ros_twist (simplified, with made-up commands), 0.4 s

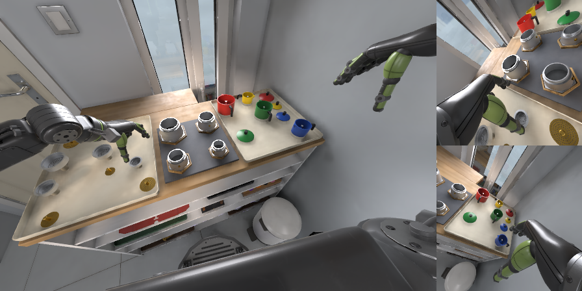R 343 -410 313, 0 0 -100, 100 0 0, 96, tips 15 -12 123, 21 106 124, 4 106 125, -13 107 122, -28 104 102. L 472 200 104, 1 -1 -100, -89 45 -2, 96, tips 15 9 124, 24 -103 125, 7 -103 125, -10 -40 66, -21 -39 59. Base. Camera 96 -16 501, 62 -13 -77, -20 -98 0

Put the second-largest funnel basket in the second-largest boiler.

right_twist: {linear: {x: -0.001, y: 0.001, z: 0.000}, angular: {x: 0.00, y: 0.00, z: 0.00}}
right_gripper: {position: 0.096}
right_thumb: {thumb_x: 0.000, thumb_y: 0.000, thumb_z: 0.000}
right_index: {index_x: 0.000, index_y: 0.000, index_z: 0.000}
right_middle: {middle_x: 0.000, middle_y: 0.000, middle_z: 0.000}
right_ring: {ring_x: 0.000, ring_y: 0.000, ring_z: 0.000}
right_little: {little_x: 0.000, little_y: 0.000, little_z: 0.000}
left_twist: {linear: {x: 0.065, y: 0.209, z: 0.001}, angular: {x: -0.01, y: 0.00, z: 0.57}}
left_gripper: {position: 0.096}
left_thumb: {thumb_x: 0.000, thumb_y: 0.000, thumb_z: 0.000}
left_index: {index_x: 0.000, index_y: 0.000, index_z: 0.000}
left_middle: {middle_x: 0.000, middle_y: 0.000, middle_z: 0.000}
left_ring: {ring_x: 0.000, ring_y: 0.000, ring_z: 0.000}
left_little: {little_x: 0.000, little_y: 0.000, little_z: 0.000}
cmd_vel: {linear: {x: 0.000, y: 0.000}, angular: {z: 0.000}}
